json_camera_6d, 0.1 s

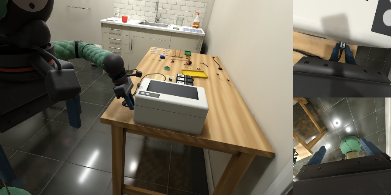R -158 70 267, -10 85 51, -40 44 -81, 110. L -67 38 787, 34 85 41, -19 49 -85, 19. Base. Camera 493, 9 -85 -51
{"right": {"position": [-0.158, 0.070, 0.267], "rotation": [0.911, 0.282, -0.300, -0.400, 0.436, -0.806], "gripper": 0.110}, "left": {"position": [-0.067, 0.038, 0.787], "rotation": [0.921, -0.210, -0.329, -0.192, 0.489, -0.851], "gripper": 0.019}, "base": [0.000, 0.000, 0.000]}

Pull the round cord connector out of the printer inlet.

{"right": {"position": [-0.158, 0.070, 0.267], "rotation": [0.911, 0.282, -0.300, -0.400, 0.436, -0.806], "gripper": 0.110}, "left": {"position": [-0.071, 0.037, 0.787], "rotation": [0.919, -0.213, -0.332, -0.194, 0.488, -0.851], "gripper": 0.000}, "base": [0.000, 0.000, 0.000]}
